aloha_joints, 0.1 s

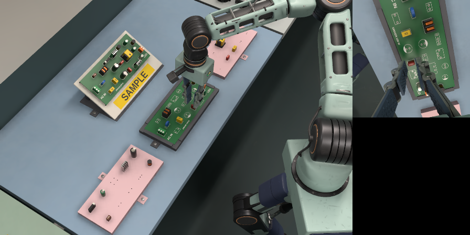R joints -80 -65 -92 115 -68 78 -42, 352 -287 67, 1 -1 -100, 81 -59 1, 20. Torso joints 330. Base. Camera 432 569 1158, -2 -59 -81, -100 4 0
[-1.393, -1.128, -1.604, 2.011, -1.187, 1.354, -0.725, 0.15, 0.330, 0.000, 0.000, 0.000]

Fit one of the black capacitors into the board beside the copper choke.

[-1.468, -1.079, -1.591, 1.979, -1.130, 1.362, -0.484, 0.22, 0.331, 0.000, 0.000, 0.000]
